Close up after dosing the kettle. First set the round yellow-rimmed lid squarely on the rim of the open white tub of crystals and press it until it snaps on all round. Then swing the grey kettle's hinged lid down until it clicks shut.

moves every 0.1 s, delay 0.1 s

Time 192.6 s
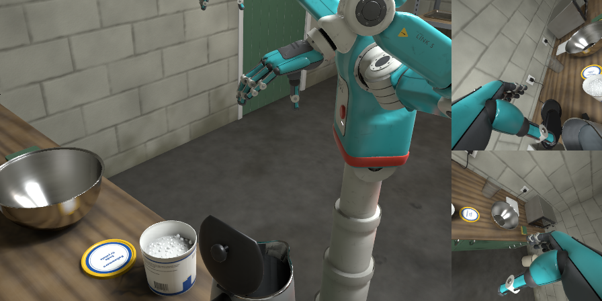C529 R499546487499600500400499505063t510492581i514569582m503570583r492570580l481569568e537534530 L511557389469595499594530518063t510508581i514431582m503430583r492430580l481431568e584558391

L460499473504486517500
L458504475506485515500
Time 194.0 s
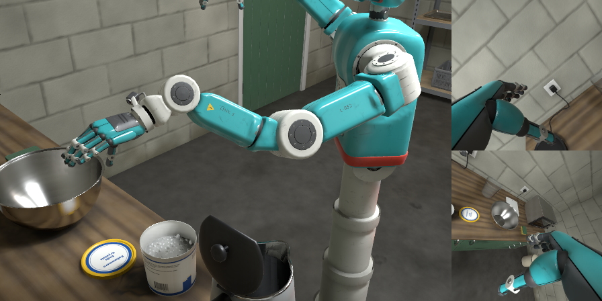C529 R499546487499600500400499504063t510492581i514569582m503570583r492570580l481569568e537534530 L447584402446582481558553562063t510508581i514431582m503430583r492430580l481431568e528584424

L484508558490504498500e487495540
L489505555491505499500e491494536
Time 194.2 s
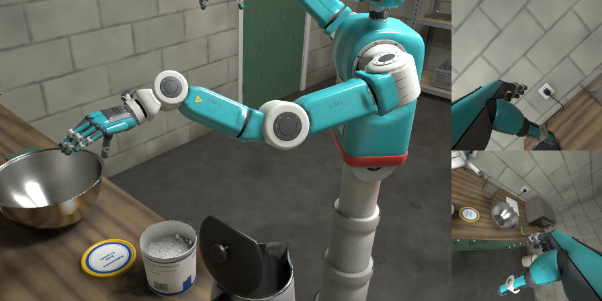C529 R499546487499600500400499505063t510492581i514569582m503570583r492570580l481569568e537534530 L443586414446581476560557556063t510508581i514431582m503430583r492430580l481431568e525584433

L493502550492505500500e494493532
L497501543492505500500e496493526
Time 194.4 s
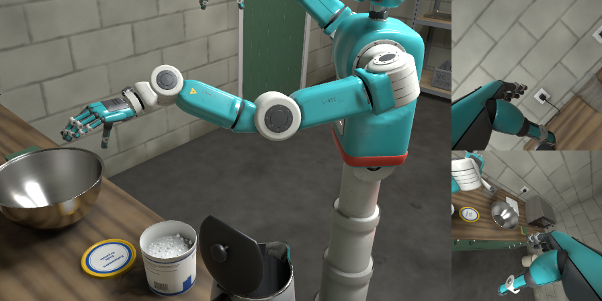C529 R499546487499600500400499504063t510492581i514569582m503570583r492570580l481569568e537534530 L440587425445579473562560550063t510508581i514431582m503430583r492430580l481431568e524583439

L500500535493504500500e498494521
L501499526495503500500e499493517
